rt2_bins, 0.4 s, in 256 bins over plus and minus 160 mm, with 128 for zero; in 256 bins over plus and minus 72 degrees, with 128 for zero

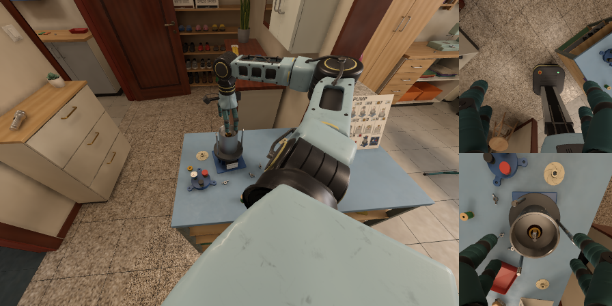R 396 -509 274, 0 -2 -100, 76 -65 1, 92, tips 18 -54 131, 19 54 131, -19 54 131, -19 -54 131. L 441 182 560, 0 0 -100, 0 -100 0, 112, tips 19 66 131, 19 -66 131, -19 -66 131, -19 66 131. Base. Head -57 50. Camera 95 -65 696, 35 -54 -77, -83 -55 0

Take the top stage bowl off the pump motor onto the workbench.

0 128 127 128 128 128 128 45 128 128 128 128 128 128 128 128 128 128 128 128 128 128 128 128 128 128 0 128 128 128 128 128 128 128 128 128 128 128 128 128 128 128 128 128
